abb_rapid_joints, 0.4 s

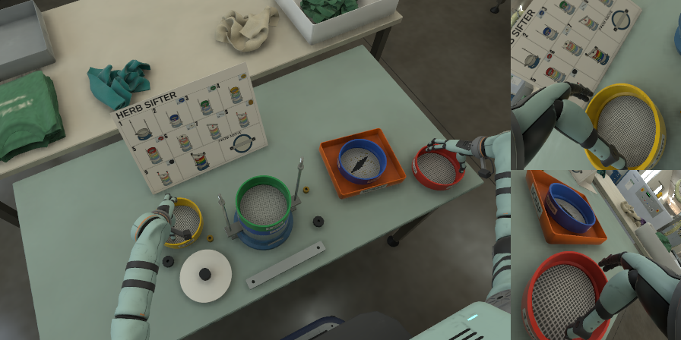R joints 18 45 32 66 89 -95 -26, 446 -587 69, 0 1 -100, 94 35 1, 81, tips 13 -18 99, 18 97 100, 3 97 101. L joints 55 46 -47 71 73 -58 27, 634 242 80, 0 1 -100, -94 34 1, 81, tips 13 19 100, 18 -96 100, 3 -97 101. Torso joints 255. Base. Camera 194 154 1062, 43 -18 -89, -43 -90 -3
T_ROB_R: MoveAbsJ [17.5,44.8,32.1,65.9,89.4,-94.9,-26.5], vmax, fine, tool0;
T_ROB_R: g_MoveTo 80.6;
T_ROB_R: Set_thumb [12.8,-17.6,99.2];
T_ROB_R: Set_index [17.8,96.7,100.3];
T_ROB_R: Set_middle [3.4,96.9,101.0];
T_ROB_L: MoveAbsJ [54.7,46.0,-47.4,71.0,73.2,-57.8,27.5], vmax, fine, tool0;
T_ROB_L: g_MoveTo 80.6;
T_ROB_L: Set_thumb [12.6,18.5,99.8];
T_ROB_L: Set_index [17.8,-96.4,99.9];
T_ROB_L: Set_middle [3.3,-96.9,101.1];
Set_torso [255.2];
Set_base [0.0,0.0,0.0];

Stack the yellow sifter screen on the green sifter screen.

T_ROB_R: MoveAbsJ [17.5,44.8,32.1,65.9,89.5,-94.9,-26.5], vmax, fine, tool0;
T_ROB_R: Set_thumb [12.8,-17.8,99.8];
T_ROB_R: Set_index [18.1,96.2,100.4];
T_ROB_R: Set_middle [3.5,96.8,101.0];
T_ROB_L: MoveAbsJ [54.5,44.8,-47.5,68.6,73.0,-56.0,25.5], vmax, fine, tool0;
T_ROB_L: Set_thumb [13.4,18.1,99.6];
T_ROB_L: Set_index [17.9,-96.8,100.3];
Set_base [-0.1,0.1,0.0];
